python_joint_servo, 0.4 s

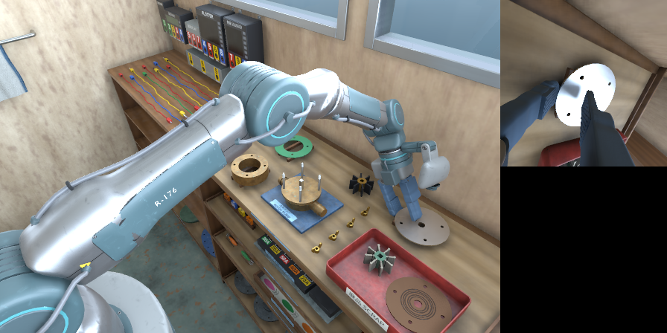R joints -1 69 54 144 -62 19, 765 -113 41, 1 -52 -85, 2 -85 52, 38. Torso joints 234. Base. Camera 162 -356 676, 41 65 -64, 80 -59 -8
arm.servo_j([-0.022, 1.206, 0.945, 2.508, -1.082, 0.335])
arm.gripper.move(0.038)
torso.move(0.234)
base.move(0.000, 0.000, 0.000)

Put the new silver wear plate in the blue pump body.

arm.servo_j([-0.018, 1.206, 0.947, 2.504, -1.078, 0.334])
